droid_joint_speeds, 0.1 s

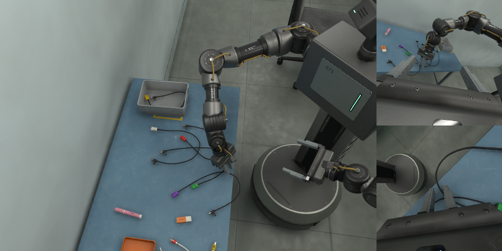R joints 86 25 -112 87 -48 13 -129, 533 -116 40, -9 39 -92, 97 22 0, 22. L joints 54 51 -45 141 -43 -11 -76, 421 75 321, 29 -91 -30, -91 -36 22, 110. Torso joints 754. Camera 1011 307 1342, -30 -46 -83, -80 59 -4

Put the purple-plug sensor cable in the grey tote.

[-0.10, -0.06, -0.02, -0.08, 0.06, -0.05, -0.03, 0.80, 0.00, 0.00, 0.00, 0.00, 0.00, 0.00, 0.00, 0.00, 0.000]
